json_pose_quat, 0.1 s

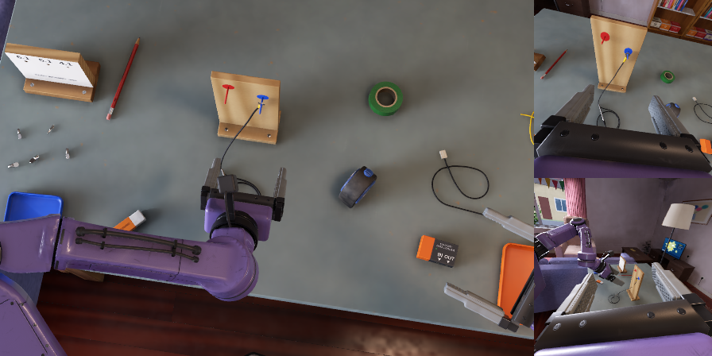R 435 -146 431, 18 98 -7, 93 -15 32, 94. L 500 174 198, 79 13 -59, 16 -99 0, 94. Camera 228 50 1354, 23 8 -97, 31 -95 0
{"right": {"position": [0.435, -0.146, 0.431], "rotation": [0.344, -0.479, -0.553, -0.589], "gripper": 0.094}, "left": {"position": [0.500, 0.174, 0.198], "rotation": [0.035, -0.890, -0.073, -0.449], "gripper": 0.094}}

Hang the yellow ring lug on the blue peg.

{"done": true}
